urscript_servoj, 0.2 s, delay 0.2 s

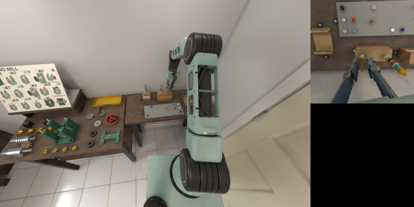R joints 4 51 7 74 -6 54 -16, 638 -1 125, 1 0 -100, -34 94 0, 22. Torso joints 414. Base. Camera -5 134 734, 62 -1 -79, -2 -100 0
servoj([0.0711, 0.8928, 0.1163, 1.2978, -0.1110, 0.9512, -0.2817])
rq_move(214)
set_torso([0.414])
set_base([0.000, 0.000, 0.0000])

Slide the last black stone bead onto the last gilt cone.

servoj([0.0901, 0.8389, 0.1165, 1.4056, -0.1103, 0.8972, -0.2916])
rq_move(206)
set_base([0.000, 0.000, 0.0001])
